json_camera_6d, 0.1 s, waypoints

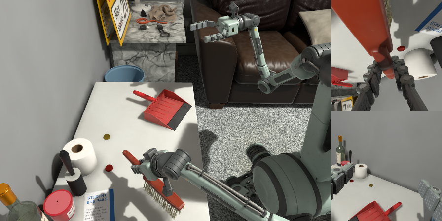R 125 -306 950, -94 29 -20, -34 -60 72, 116. L -90 185 806, -48 21 85, -72 46 -52, 21. Camera 782, 0 -75 -66
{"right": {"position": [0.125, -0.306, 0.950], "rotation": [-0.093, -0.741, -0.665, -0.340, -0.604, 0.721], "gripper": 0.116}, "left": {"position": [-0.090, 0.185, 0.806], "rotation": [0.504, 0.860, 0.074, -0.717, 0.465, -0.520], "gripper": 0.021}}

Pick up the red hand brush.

{"right": {"position": [0.126, -0.306, 0.950], "rotation": [-0.093, -0.741, -0.665, -0.340, -0.604, 0.721], "gripper": 0.116}, "left": {"position": [-0.056, 0.183, 0.807], "rotation": [0.333, 0.943, -0.030, -0.889, 0.303, -0.344], "gripper": 0.000}}
